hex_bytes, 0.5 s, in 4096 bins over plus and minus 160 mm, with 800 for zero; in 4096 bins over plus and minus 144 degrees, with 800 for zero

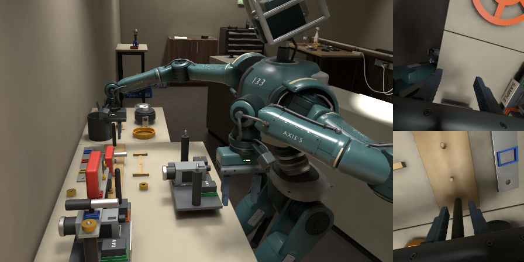R -336 575 1429, -1 100 -1, -99 -1 -15, 35. L 114 425 704, 0 100 -1, -98 0 -19, 57. Base. Camera 628, 1 35 94, 100 -4 0

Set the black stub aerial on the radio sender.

7F97F8837800800800B518008008008008008007A5800800800
